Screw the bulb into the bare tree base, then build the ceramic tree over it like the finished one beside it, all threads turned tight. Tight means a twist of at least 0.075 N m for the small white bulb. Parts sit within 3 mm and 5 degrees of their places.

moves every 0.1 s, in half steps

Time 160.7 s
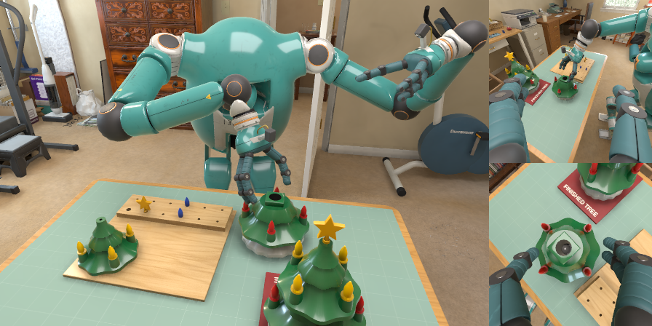C529 R514600407532587462423501437095t500444645i512556647m488556647e424571432 L579547433413540473472504596126t500575645i512426647m488426647e629580496

R415488484500520500500t500505500i500496500m500496500e433490513
R401504482500524500500t500504500i500496500m500496500e424502525
R400506482501526502500t500504500i500496500m500496500e425498529
R400506482501526502500t500500499e426492532
R401508482500526500500t500501500e428492536
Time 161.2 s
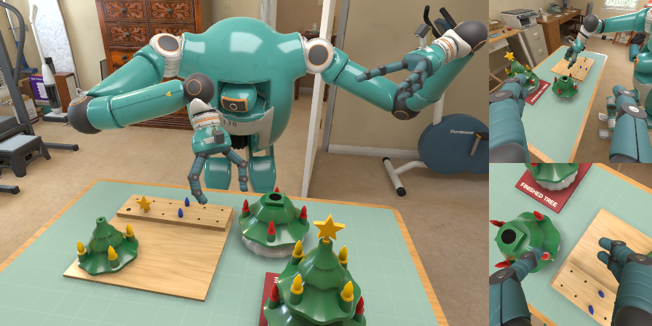C529 R489601402523587456411501454084t500449645i512550647m488550647e404570439 L579547433413540473472504596126t500575645i512426647m488426647e629580496

R401506482498526501500e429490540
R401506482499524503500t500507501i500494500m500494500e433486541
R401506482500524500500t500501501i500499500m500499500e436482544
R401508482500526500500t500507500i500494500m500494500e439480545
R401506482501526502500t500498500i500502500m500502500
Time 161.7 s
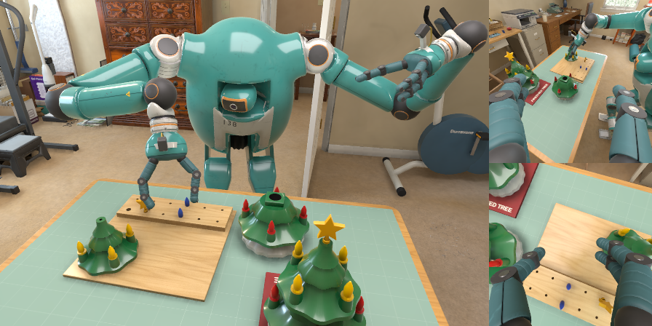C529 R461603397512587452403501477078t500452646i512547647m488546647e385566451 L579547433413540473472504596126t500575645i512426647m488426647e629580496

R403506481500526500500
R403506481498526501500
R401506482499524503500
R406506482500524500500e465466541
R415506484500522500500
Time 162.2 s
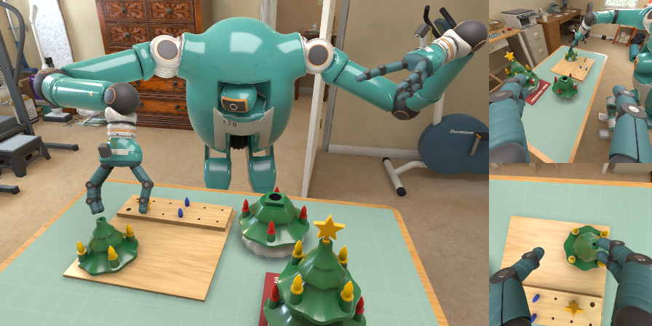C529 R432605391499587450400500503081t500450646i512548647m488548647e372558463 L579547433413540473472504596126t500575645i512426647m488426647e629580496

R434504486500516500500
R455502491500512500500
R478500497
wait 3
R500500500
hold
hold
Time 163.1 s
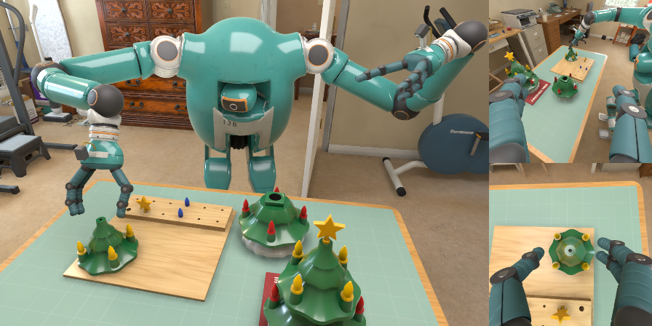C529 R423606390495587450401500510081t500450646i512548647m488548647e369555468 L579547433413540473472504596126t500575645i512426647m488426647e629580496

R502522499
R501546497
R501558497
R500558500
R500550500
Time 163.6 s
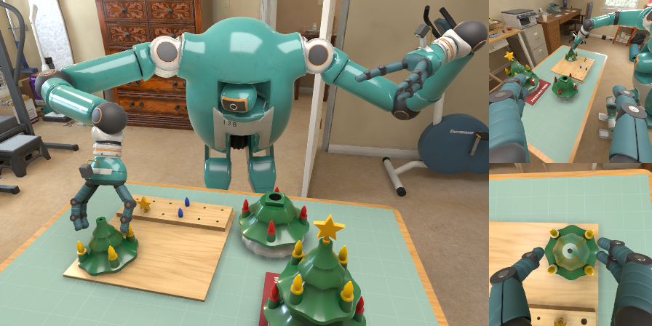C529 R424617389495587450401500510081t500450646i512548647m488548647e370561468 L579547433413540473472504596126t500575645i512426647m488426647e629580496

R500542500
R502532499
R500524500t500505500i500497500m500497500e504508499
R500516500i500496500m500496500e503502497
R500508500m500496500
